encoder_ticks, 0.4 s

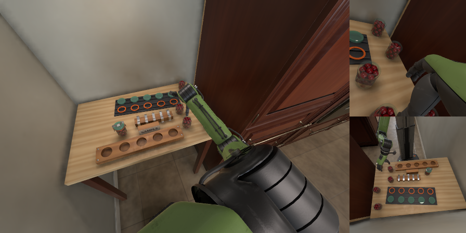R joints 15 33 104 -103 62, 491 -423 136, 0 0 -100, 41 -91 0, 85, tips 15 -3 124, 24 97 126, 6 96 125, -10 40 66. Torso joints 808. Base. Camera 113 -44 698, 52 -36 -77, -57 -82 0
2219,2427,3235,879,2752,85,15,-3,124,24,97,126,6,96,125,-10,40,66,808,0,0,2048

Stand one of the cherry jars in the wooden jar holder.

2203,2412,3272,879,2723,85,15,-3,124,24,97,126,6,97,125,-10,40,67,808,0,0,2048
